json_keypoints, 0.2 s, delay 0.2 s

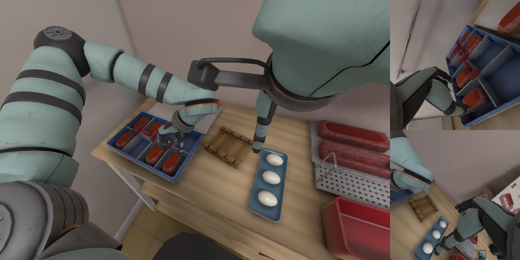R 342 22 302, 0 0 -100, 100 0 0, 81, tips 13 -10 103, 18 89 104, 3 90 105. L 351 255 91, -25 -4 -97, 16 -99 0, 37, tips 12 -6 104, 13 -73 105, 5 -37 59. Base. Head 26 41. Camera 137 37 490, 59 33 -74, 43 -90 -6
{"right": {"points": [341.8, 22.3, 422.0, 291.2, 21.9, 302.1, 391.8, 22.1, 301.9], "thumb": [12.6, -10.3, 103.3], "index": [17.8, 89.0, 104.3], "middle": [3.4, 89.6, 105.3]}, "left": {"points": [380.1, 259.2, 207.5, 355.1, 226.8, 91.2, 346.2, 283.2, 91.4], "thumb": [12.3, -5.6, 104.2], "index": [12.5, -73.3, 105.4], "middle": [5.2, -37.4, 58.9]}, "base": [0.0, 0.0, 0.000], "head": [0.452, 0.715]}

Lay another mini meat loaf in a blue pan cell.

{"right": {"points": [342.9, 23.0, 421.6, 292.3, 22.5, 301.8, 392.9, 22.7, 301.5]}, "left": {"points": [409.1, 282.0, 219.8, 412.4, 247.5, 101.4, 373.6, 290.0, 101.9], "thumb": [12.4, -4.8, 104.2], "index": [12.6, -74.1, 105.3], "middle": [5.2, -37.1, 61.4]}, "base": [-0.1, 0.0, 0.000]}
